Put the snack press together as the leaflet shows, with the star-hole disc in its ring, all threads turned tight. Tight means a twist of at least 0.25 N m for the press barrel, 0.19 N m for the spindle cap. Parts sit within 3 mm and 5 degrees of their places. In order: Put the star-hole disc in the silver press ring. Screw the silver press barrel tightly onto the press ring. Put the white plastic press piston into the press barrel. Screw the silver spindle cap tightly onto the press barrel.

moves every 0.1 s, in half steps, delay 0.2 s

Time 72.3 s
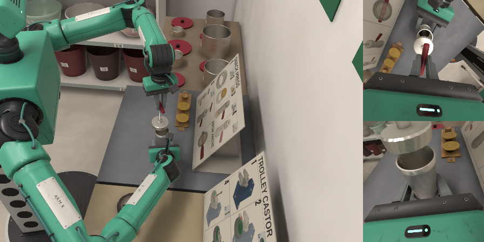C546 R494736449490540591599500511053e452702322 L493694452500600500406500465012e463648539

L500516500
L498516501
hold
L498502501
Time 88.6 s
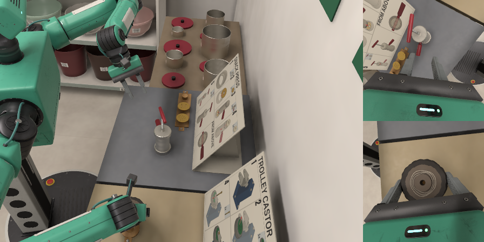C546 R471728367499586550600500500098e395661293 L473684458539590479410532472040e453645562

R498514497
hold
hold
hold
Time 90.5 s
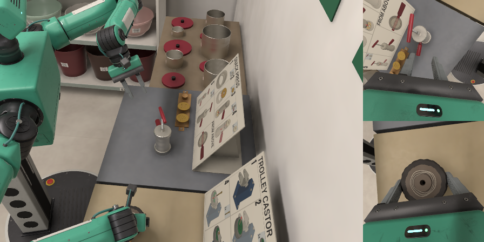C546 R471732363499587550600500500098e394660293 L473684459539590479410532472040e453645562

hold
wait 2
R498490501
R498472501
R498458501
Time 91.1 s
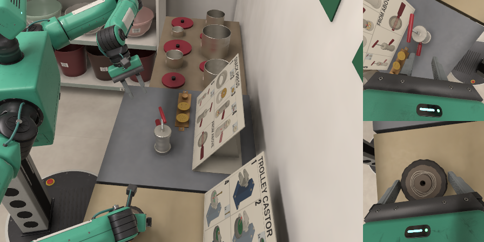C546 R471732363499587550600501500110e394660293 L473684459539590479410532472040e453645562

R497450502
R498444497
R499438491
R500432486
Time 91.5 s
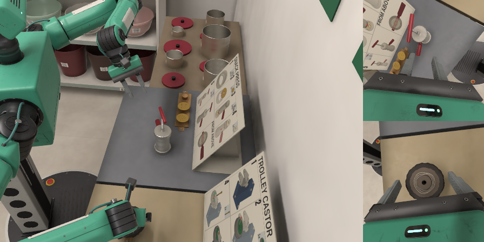C546 R471721362499587550600500500110e391659293 L473684459539590479410532472040e453645562

R500428483
R500434483
R499452488
R498472494
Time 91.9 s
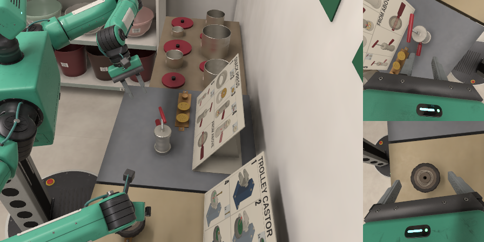C546 R471708359500586550600500500110e388658293 L473684459539590479410532472040e453645562

R499488498
hold
hold
R497498502
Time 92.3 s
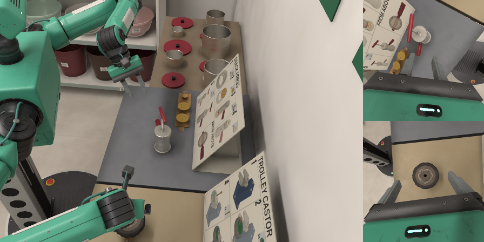C546 R471704358499586550600501501110e387658293 L473684459539590479410532472040e453645562

hold
hold
R497498502
hold
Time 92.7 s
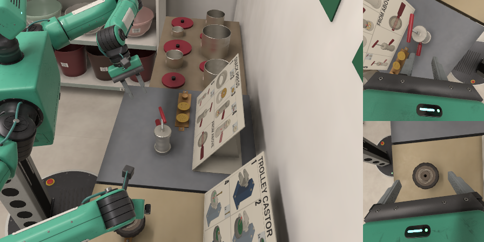C546 R471704358499586550600501501110e387658293 L473684459539590479410532472040e453645562

hold
hold
hold
hold
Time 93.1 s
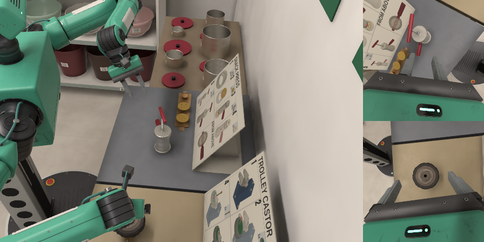C546 R471704358499586550600501501110e387658293 L473684459539590479410532472040e453645562

done
